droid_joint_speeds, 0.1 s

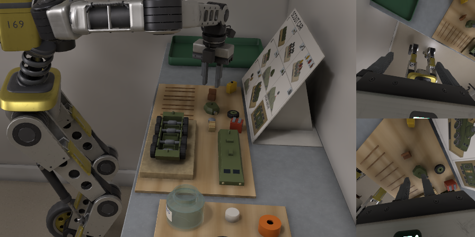R joints 102 33 -111 92 -80 76 0, 479 -154 96, -1 -1 -100, 82 -58 0, 30. L joints 140 44 -100 115 -47 98 -109, 306 152 342, 0 0 -100, 0 -100 0, 110. Torso joints 373. Base. Camera 178 -1336 662, 15 86 -50, 99 -16 1

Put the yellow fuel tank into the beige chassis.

[-0.19, -0.71, 0.11, -0.99, 0.13, 0.05, 0.25, 0.73, 0.00, 0.00, 0.00, 0.00, 0.00, 0.00, 0.00, 0.00, 0.001, 0.000, 0.000, 0.00]
